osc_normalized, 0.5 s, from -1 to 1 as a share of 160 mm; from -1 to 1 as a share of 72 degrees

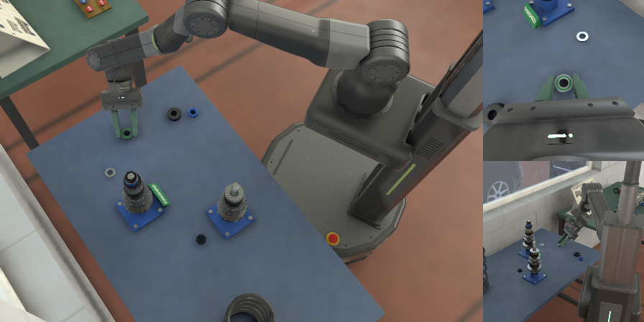R 608 347 19, -41 58 -71, 82 57 0, 36. Base. Camera 85 864 1397, 13 -39 -91, -89 -46 7

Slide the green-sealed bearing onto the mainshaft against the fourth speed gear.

[-0.034, 0.010, 0.237, 0.000, 0.002, 0.000, 0.63, 0.000, 0.000, 0.000]
